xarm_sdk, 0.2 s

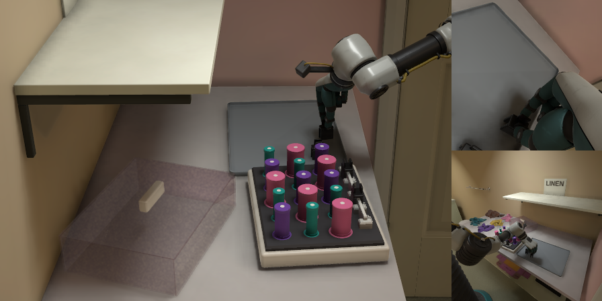R 263 -622 67, 0 0 -100, -27 -96 0, 4, tips 15 34 124, 16 62 126, 7 44 71, -10 40 63, -21 39 57. Base. Camera 1167 652 826, -40 -79 -47, -89 46 -3
arm.set_servo_cartesian([262.7, -621.7, 66.8, -180.0, 0.0, -15.9])
arm.set_gripper_position(32)
arm.move_thumb(14.9, 34.1, 124.2)
arm.move_index(15.9, 61.6, 125.8)
arm.move_middle(6.7, 43.9, 70.9)
arm.move_ring(-9.8, 39.9, 62.7)
arm.move_little(-20.8, 39.5, 56.8)
base.move(0.0, 0.0, 0.0)

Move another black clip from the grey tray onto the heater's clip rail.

arm.set_servo_cartesian([272.1, -601.5, 93.4, -180.2, -0.2, -9.4])
arm.set_gripper_position(0)
arm.move_thumb(16.3, 46.3, 120.5)
arm.move_index(17.1, 50.1, 122.1)
arm.move_middle(6.6, 43.9, 68.6)
arm.move_ring(-9.9, 40.0, 60.4)
arm.move_little(-20.9, 39.6, 54.8)
